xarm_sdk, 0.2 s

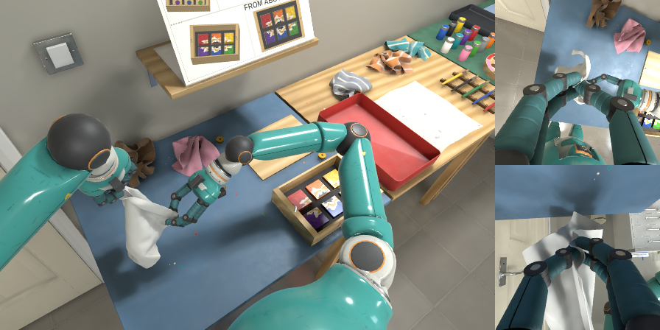R 457 39 144, 0 83 -55, -100 0 0, 0, tips 0 -5 147, 12 5 148, -12 7 148. L 464 122 333, 37 -8 -93, 19 -97 16, 0, tips 0 5 145, 12 -3 146, -12 -5 147. Base. Camera 33 137 862, 50 -38 -78, -56 -82 3
right.set_servo_cartesian([456.8, 38.9, 144.3, -179.9, 56.4, -90.0])
right.set_gripper_position(0)
right.move_thumb(0.0, -5.3, 146.9)
right.move_index(11.5, 5.4, 147.6)
right.move_middle(-11.5, 6.8, 147.5)
left.set_servo_cartesian([464.3, 122.2, 333.1, 170.1, -20.0, 14.3])
left.set_gripper_position(0)
left.move_thumb(0.0, 5.1, 144.7)
left.move_index(11.5, -3.5, 146.1)
left.move_middle(-11.5, -4.5, 146.5)
base.move(0.0, 0.0, 0.0)

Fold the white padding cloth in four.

right.set_servo_cartesian([453.8, 30.1, 147.8, -178.6, 53.1, -89.5])
right.move_thumb(0.0, 22.3, 129.5)
right.move_index(11.5, -15.8, 136.2)
right.move_middle(-11.5, -14.8, 136.1)
left.set_servo_cartesian([461.2, 122.0, 330.1, 168.7, -19.3, 18.8])
left.set_gripper_position(2)
left.move_thumb(0.0, -16.9, 130.8)
left.move_index(11.5, 13.6, 136.9)
left.move_middle(-11.5, 12.6, 137.6)
